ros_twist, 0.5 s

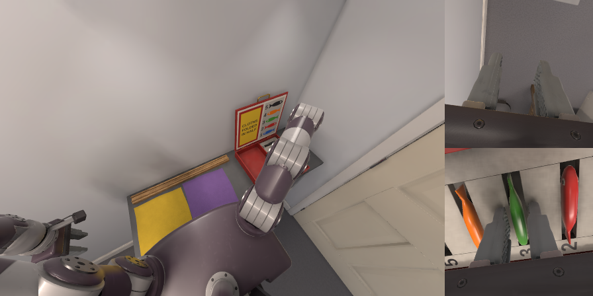R 288 -597 39, 0 0 -100, -100 0 0, 24. L 260 358 218, -1 -1 -100, -100 0 1, 38. Base. Camera 7 -36 797, 53 -28 -80, -47 -88 0

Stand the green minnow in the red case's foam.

right_twist: {linear: {x: -0.001, y: 0.008, z: 0.045}, angular: {x: 0.00, y: 0.01, z: 0.00}}
right_gripper: {position: 0.034}
left_twist: {linear: {x: 0.002, y: -0.029, z: -0.037}, angular: {x: 0.00, y: 0.00, z: 0.00}}
left_gripper: {position: 0.038}
cmd_vel: {linear: {x: 0.000, y: 0.000}, angular: {z: 0.000}}
